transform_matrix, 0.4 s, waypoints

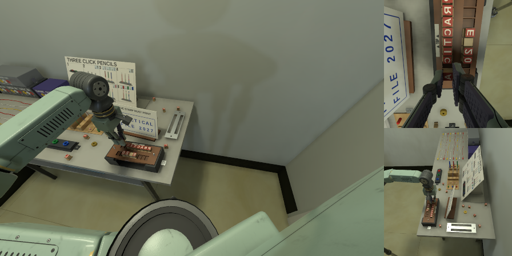R 659 100 890, 0 4 -100, -82 57 2, 15. Base. Camera 228 -32 1344, 61 -27 -75, -41 -91 0
matrix: -0.570 -0.821 0.003 0.659 -0.821 0.570 0.040 0.100 -0.034 0.021 -0.999 0.890; gripper: 0.015
base: 0.000 0.000 0.000

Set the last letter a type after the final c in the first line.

matrix: -0.563 -0.826 0.002 0.658 -0.825 0.562 0.060 0.099 -0.050 0.032 -0.998 0.876; gripper: 0.000
